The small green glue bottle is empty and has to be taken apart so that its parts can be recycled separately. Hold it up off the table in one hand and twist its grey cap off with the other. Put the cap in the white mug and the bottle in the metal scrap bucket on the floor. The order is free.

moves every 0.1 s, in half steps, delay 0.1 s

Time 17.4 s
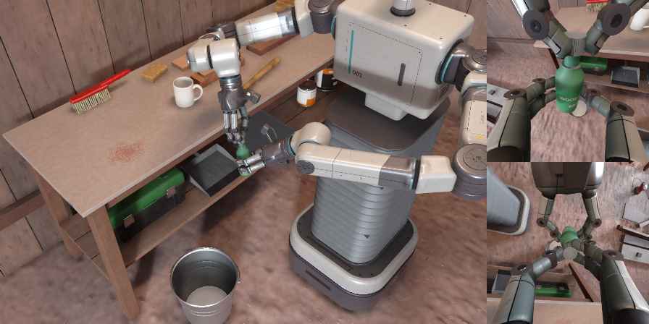C545 R496715497515594468456478413009t500487645i512512646m488514646e483695602 L499731490424558530548519586029t500524645i512478646m488477646e629688434

hold
hold
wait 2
Lm500522493
R504498500
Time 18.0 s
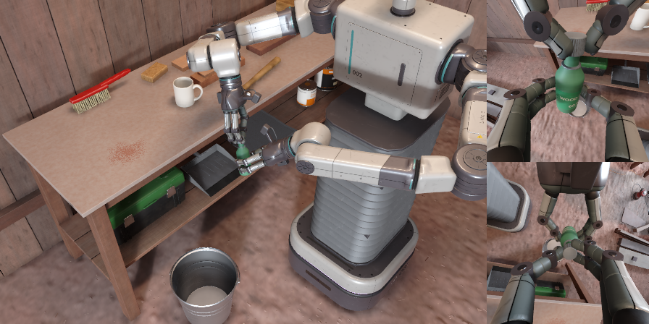C545 R496715497515594468458477412009t500487645i512512646m488514646e483695602 L499731490424558530548519586029t500524645i512478646m488477646e629688434

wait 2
R504496502
hold
R501490503
R500482504
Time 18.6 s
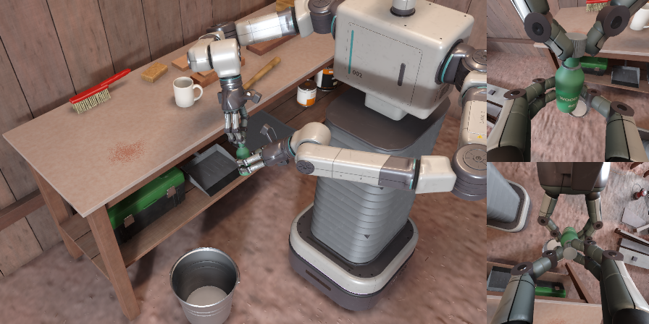C545 R496715497515594468458477412009t500487645i512512646m488514646e483695602 L499731490424558530548519586029t500524645i512478646m488477646e629688434

R495468518e500496500
R488456535
R480462555503508499500
R469484579509520496500
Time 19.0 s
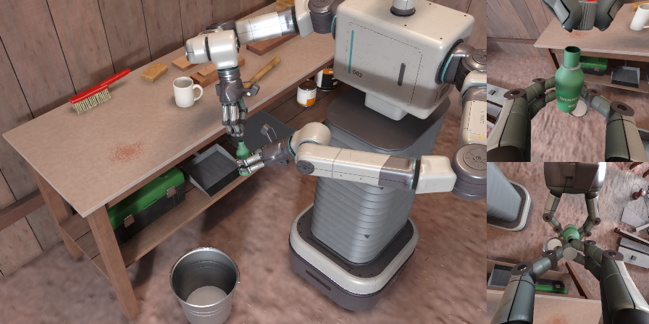C545 R495709500515594468458477412009t500487645i512512646m488514646e483694604 L499731489424558530548519586029t500524645i512478646m488477646e629688434

R464504592510528494500
R464510592511530492500
R463510596513532493500
R463510594512532495500
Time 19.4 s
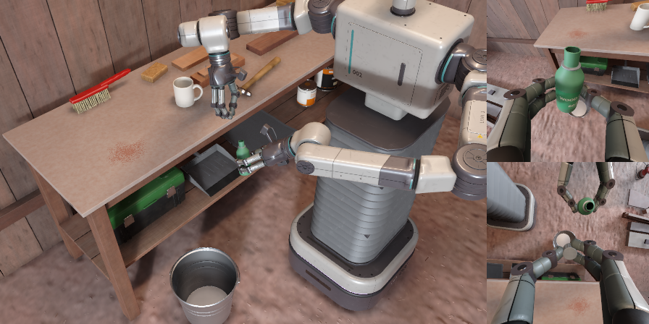C545 R487708519513595472442485420009t500487645i512512646m488514646e484691621 L499731490424558530548519586029t500524645i512478646m488477646e629688434

R464510592512532495500
R464510592512532495500
R464510592512532495500
R464510592511532497500
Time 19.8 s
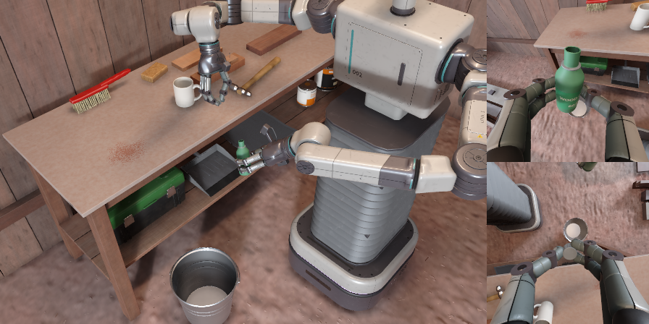C545 R478711540511597477423494436009t500487645i512512646m488514646e489686640 L499731490424558530548519586029t500524645i512478646m488477646e629688434

R463510594511532497500
R465510595511532497500
R464510592511534497500
R463510594512534499500
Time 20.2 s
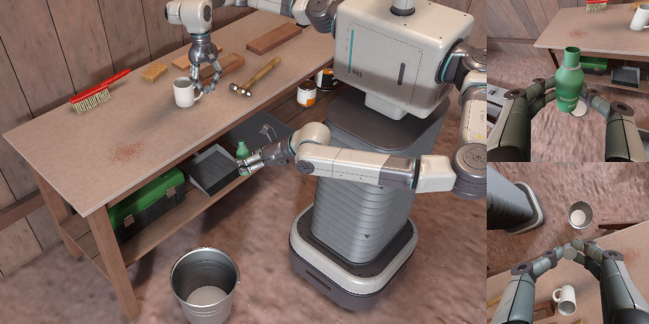C545 R469714560509598482410500456009t500487645i512512646m488514646e498675656 L499731490424558530548519586029t500524645i512478646m488477646e629688434

R464512592512532499500
R463514594510534498500e542458536
R463516594509534500500e539468530
R464518592509534500500e536472526
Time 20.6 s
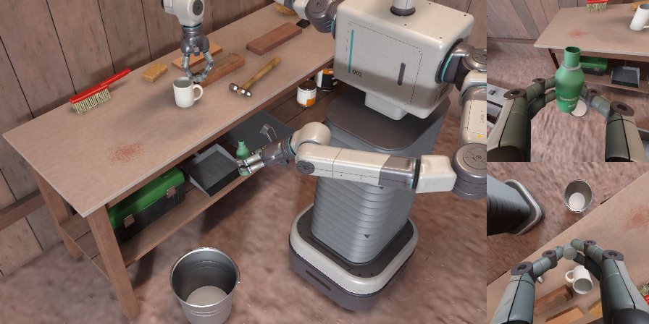C545 R460718580506599488402504481009t500487645i512512646m488514646e508664666 L499731490424558530548519586029t500524645i512478646m488477646e629688434

R465520590509532500500
R465526590509532500500
R465528590508534502500
R465530590508534502500
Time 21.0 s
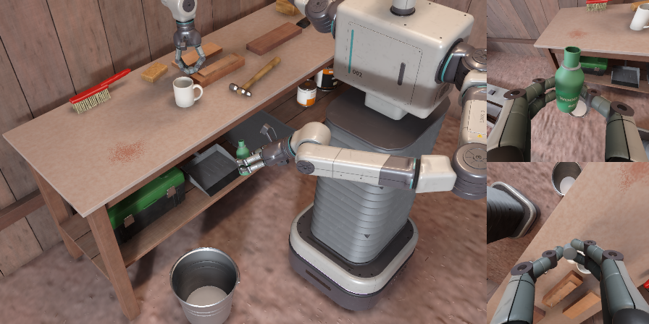C545 R452723601504600493400505506009t500487645i512512646m488514646e516657671 L499731490424558530548519586029t500524645i512478646m488477646e629688434

R468532585510532503500
R468532581509532505500
R474528570507528504500
R483516548504518502500i500479489m500477489
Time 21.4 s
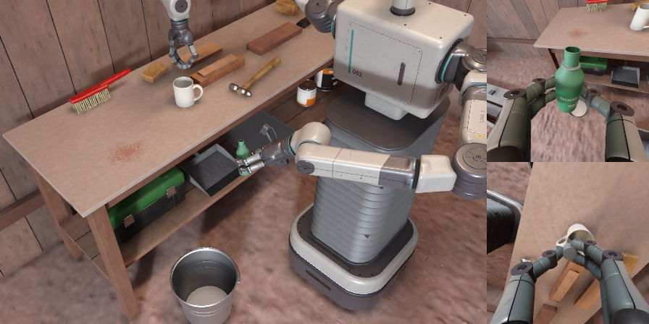C545 R444731620501600499405502531009t500487645i512512646m488514646e520654673 L499731490424558530548519586029t500524645i512478646m488477646e629688434

R492508528502510501500
hold
hold
hold
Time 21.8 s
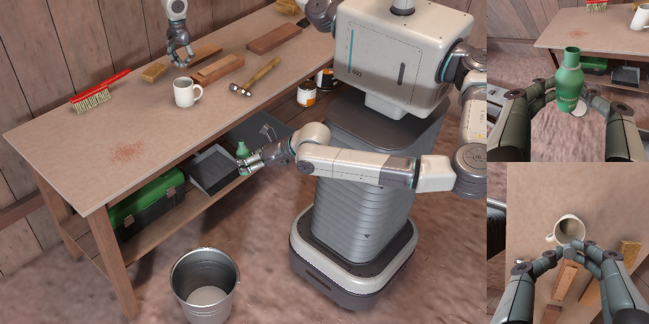C545 R441734627501600500408501540009t500487645i512512646m488514646e520653673 L499731490424558529548519586029t500524645i512478646m488477646e629688434

R503496499
hold
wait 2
R503512499
R501528498
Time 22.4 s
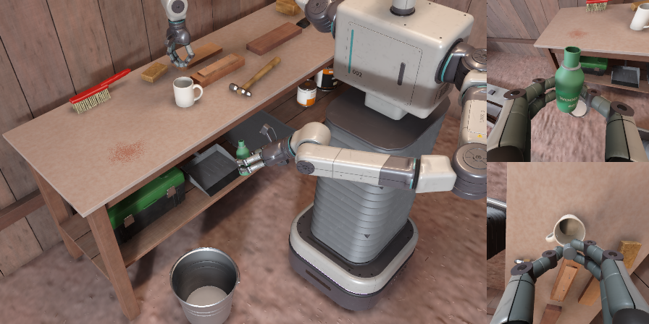C545 R441734627501600500408500540009t500487645i512512646m488514646e520653673 L499731490424558529548519586029t500524645i512478646m488477646e629688434

R499544497
R499552497
R501550498
R501538498
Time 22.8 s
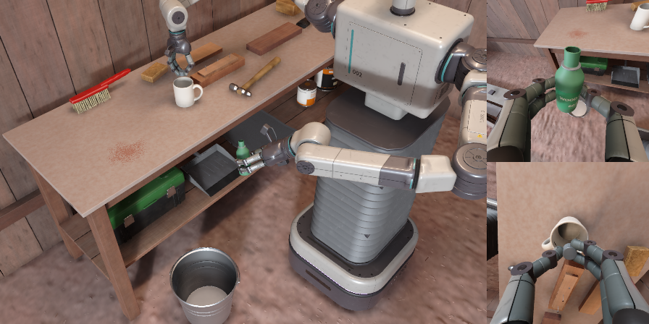C545 R440745626501600500408501540009t500487645i512512646m488514646e517655672 L499731490424558529548519586029t500524645i512478646m488477646e629688434

R503530499
R503524499
R502516501
R502506501
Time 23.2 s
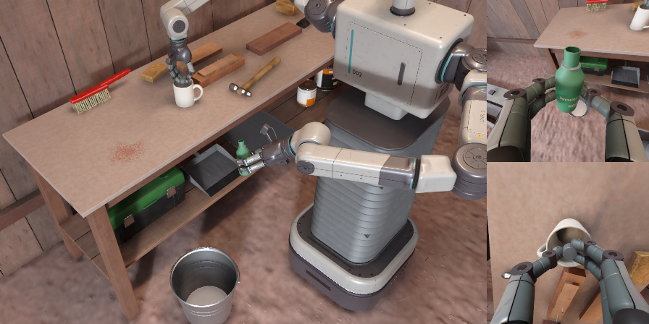C545 R440752626501600500408501540009t500487645i512512646m488514646e515658671 L499731490424558530548519586029t500524645i512478646m488477646e629688434

hold
R504498500
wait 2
R502494501t500521490i500484493m500482493
Rt500508497i500494498m500494498
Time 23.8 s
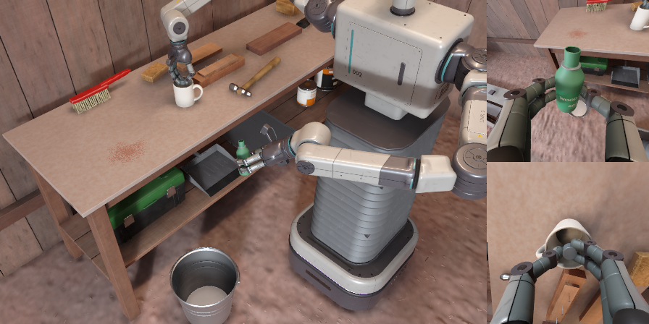C545 R440753626501600500408501540009t500487645i512512646m488514646e515658671 L499731490424558529548519586029t500524645i512478646m488477646e629688434

R503492499t500499500i500501500m500501500
R503490499t500499500i500501500
R503476499t500499499i500501499m500501499
R506458494t500499499i500502499m500502499e510502507
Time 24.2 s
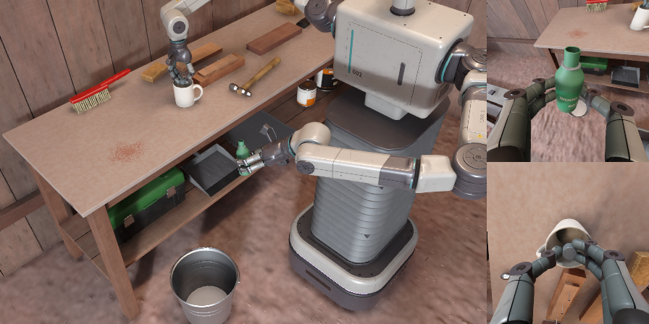C545 R440752626501600500408501540014t500484646i512514646m488516647e515658671 L499731490424558529548519586029t500524645i512478646m488477646e629688434

R512436477t500495500i500506500m500505500e509494505
R521426457500502500500t500487500i500513500m500512500e504490500
R532434436498506499500t500486500i500515500m500514500e498498499
R538454421495508497500t500491500i500510500m500509500
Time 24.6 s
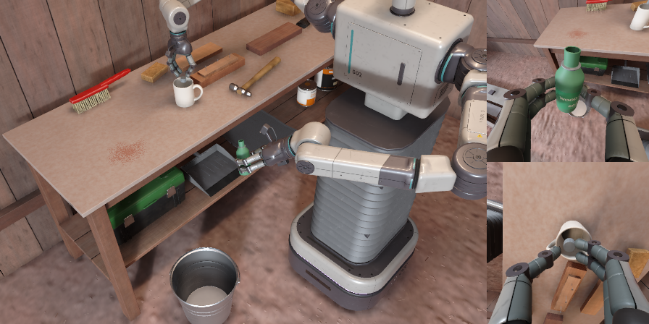C545 R442741621500600500409500540025t500478645i512520646m488521646e517656672 L499731490424558529548519586029t500524645i512478646m488477646e629688434

R538468412493510496500
R541480411493512496500
R541482411493514496500
R544480405493514496500
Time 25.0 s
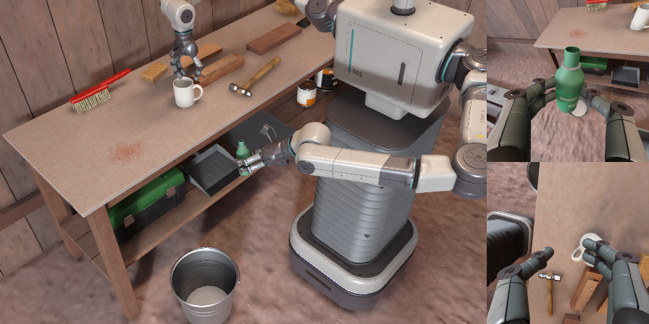C545 R450733603502600496412504547043t500470645i512530646m488530646e515658671 L499732490424558530548519586029t500524645i512478646m488477646e629688434

R543480407493514496500
R542482409494512494500
R541482411494512494500
R542480409493514496500
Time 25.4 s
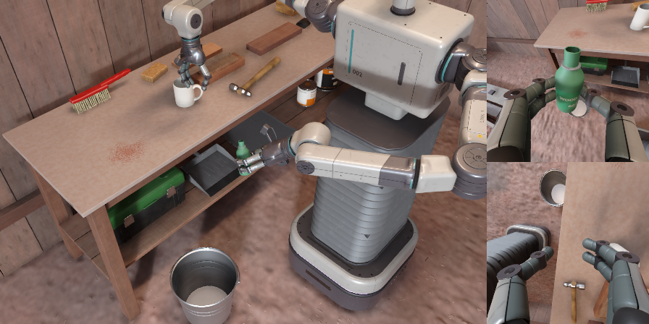C545 R459730582505599491417509556043t500470645i512530646m488530646e508664666 L499731490424558530548519586029t500524645i512478646m488477646e629688434

R542478409493514496500
R543476407492514494500
R542474409492512494500
R541472411494512494500
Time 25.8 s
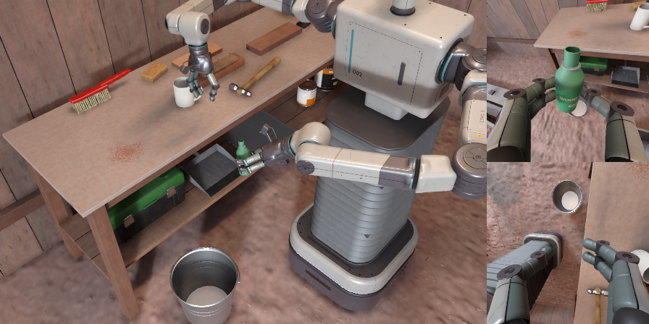C545 R468726562508599485424515563043t500470645i512530646m488530646e499675657 L499731490424558529548519586029t500524645i512478646m488477646e629688434

R541468411494514494500
R542468413494514494500e463540426
R542468413494512494500
R543466412494512494500
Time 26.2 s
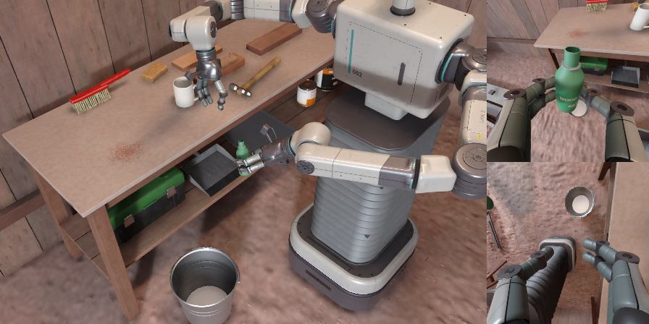C545 R476720543510597480432521570043t500470645i512530646m488530646e491686643 L499732490424558529548519586029t500524645i512478646m488477646e629688434

R540468413494512494500
R541468411494514494500
R540468413494514494500
R540468413494512494500
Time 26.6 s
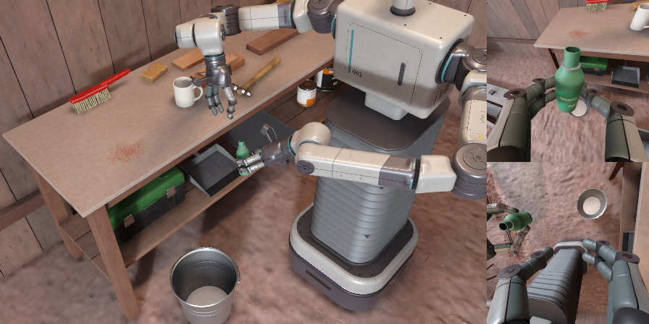C545 R485713523513596475440527575043t500470645i512530646m488530646e485692624 L499731490424558529548519586029t500524645i512478646m488477646e629688434

R541468415495512493500
R538470421495510493500
R528476443496508495500
R519486465496506498500
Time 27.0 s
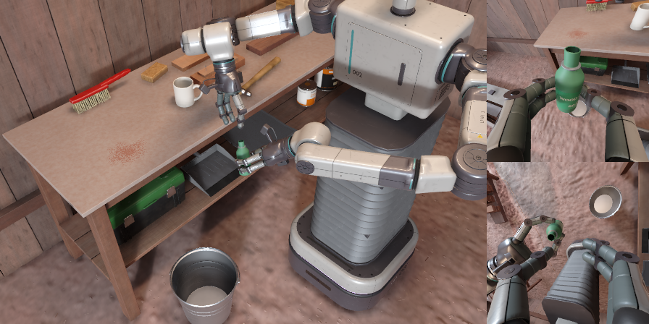C545 R493707504515594470448533579043t500470645i512530646m488530646e482693605 L499731490424558529548519586029t500524645i512478646m488477646e629688434

R510492485
hold
hold
R502496501
